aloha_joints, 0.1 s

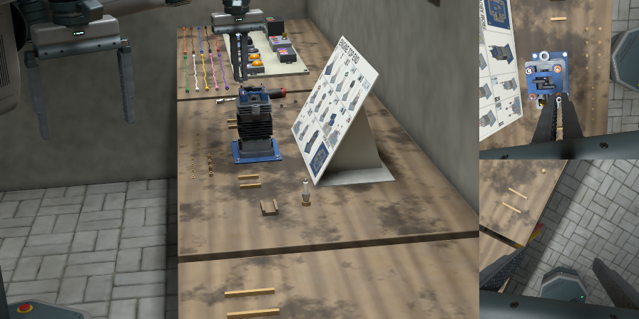R joints 117 35 -107 51 -72 103 -125, 732 -404 348, 0 1 -100, -64 -77 0, 128. L joints 97 55 -85 94 -85 100 165, 620 389 208, 0 0 -100, -81 -58 0, 9. Torso joints 653. Base. Camera 1492 -1370 734, -42 83 -36, 90 43 -6
[1.695, 0.966, -1.480, 1.640, -1.487, 1.751, 2.878, 0.07, 2.037, 0.614, -1.859, 0.898, -1.263, 1.792, -2.178, 1.00, 0.653, 0.000, 0.000, 0.000]

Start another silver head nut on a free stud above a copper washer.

[1.692, 0.970, -1.481, 1.642, -1.490, 1.748, 2.876, 0.00, 2.037, 0.614, -1.859, 0.898, -1.263, 1.792, -2.178, 1.00, 0.653, 0.000, 0.000, 0.000]
